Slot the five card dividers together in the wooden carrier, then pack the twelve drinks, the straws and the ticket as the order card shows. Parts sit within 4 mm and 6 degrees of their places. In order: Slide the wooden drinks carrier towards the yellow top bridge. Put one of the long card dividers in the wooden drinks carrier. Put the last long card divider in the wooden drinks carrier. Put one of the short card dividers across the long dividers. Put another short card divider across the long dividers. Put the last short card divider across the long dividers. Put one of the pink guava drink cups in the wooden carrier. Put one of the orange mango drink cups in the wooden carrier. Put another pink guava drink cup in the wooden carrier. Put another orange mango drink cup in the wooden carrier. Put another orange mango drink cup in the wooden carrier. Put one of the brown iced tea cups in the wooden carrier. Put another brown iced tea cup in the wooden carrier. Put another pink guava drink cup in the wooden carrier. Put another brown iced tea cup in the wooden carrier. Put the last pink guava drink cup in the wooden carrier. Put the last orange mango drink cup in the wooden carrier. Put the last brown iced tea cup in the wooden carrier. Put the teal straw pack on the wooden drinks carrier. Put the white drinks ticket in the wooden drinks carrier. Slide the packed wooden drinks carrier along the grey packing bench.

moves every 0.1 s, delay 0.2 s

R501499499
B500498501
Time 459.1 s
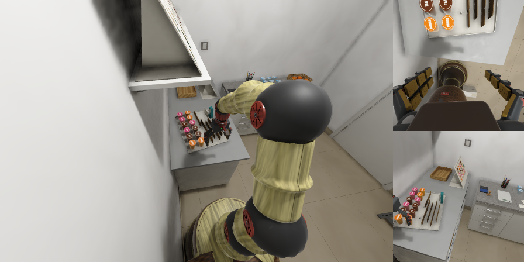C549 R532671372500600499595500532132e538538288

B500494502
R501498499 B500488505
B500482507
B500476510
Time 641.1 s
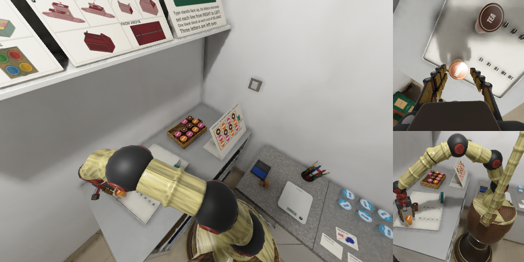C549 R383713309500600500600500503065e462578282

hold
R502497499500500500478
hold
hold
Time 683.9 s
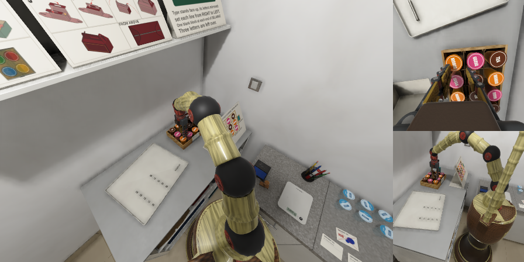C549 R467704413501600499431502573051e505578332

R457517488501502501540
R471519492500502501540
R485516495500501502540
R496509498500500502540
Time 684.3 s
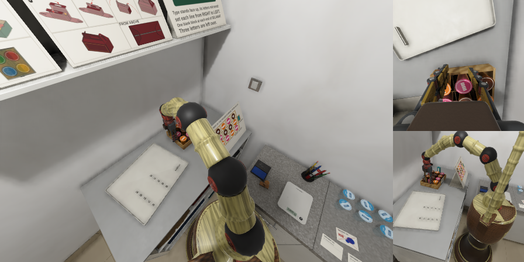C549 R450711409502600500434501575054e495584332

R501502498500500501540
R502498499500500500540
R501498499500500500540
R501498500500500501540
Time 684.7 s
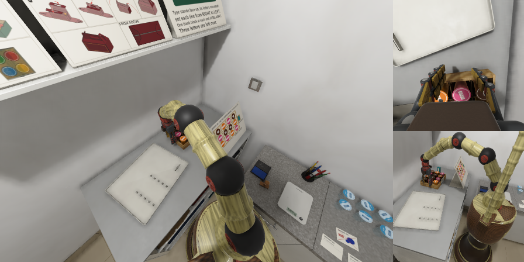C549 R448714408501600499434501575077e494586332

R501499499500500501540
R502498499500500500533
R501498499
hold
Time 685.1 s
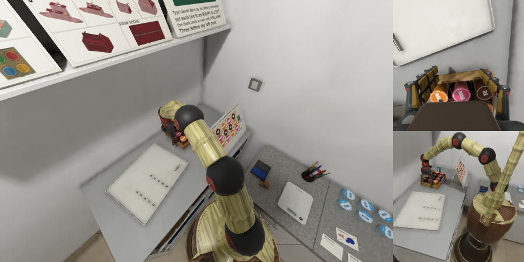C549 R448714408500600499434501575112e494586332

hold
R502506499
R503516500
R503527500
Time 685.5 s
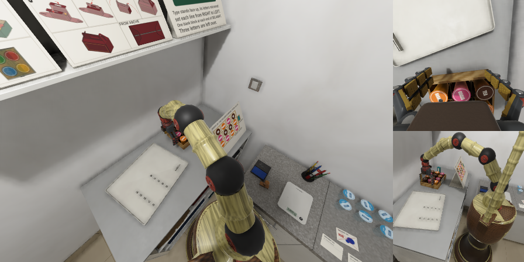C549 R448714408500600499434501575132e494586333

R502530501
R503529501
R504521503
R506511503
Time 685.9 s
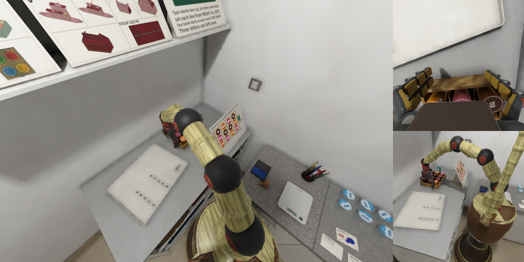C549 R448726408501600499434501575132e493592335

R507502504
R507498505
R507498506
R510498509
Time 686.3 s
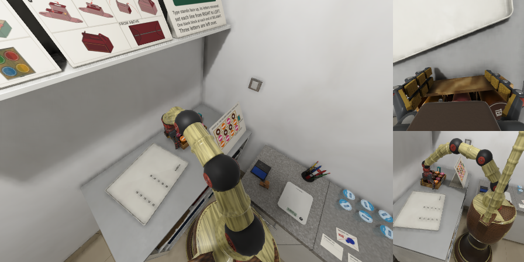C549 R450730410500600499434501575132e493596337

R514498514
R519498519
R519498519
R518498517
